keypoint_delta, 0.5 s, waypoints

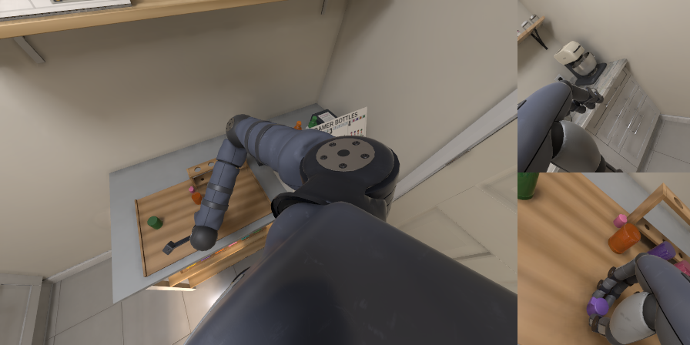R -207 683 216, 0 100 0, -41 0 91, 14, tips 15 31 124, 23 61 125, 6 59 125, -9 40 59, -21 40 54. L -553 318 -188, -33 94 10, 90 34 -26, 96, tips 15 12 123, 21 -106 124, 4 -106 125, -13 -107 122, -28 -104 102. Base. Head -54 55. Camera 709, 0 82 57, 100 0 0

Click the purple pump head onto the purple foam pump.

R500450500495500512505500488t502515495i499491497m500493497r500501497l500501498 L500500500 B500500500 E500500
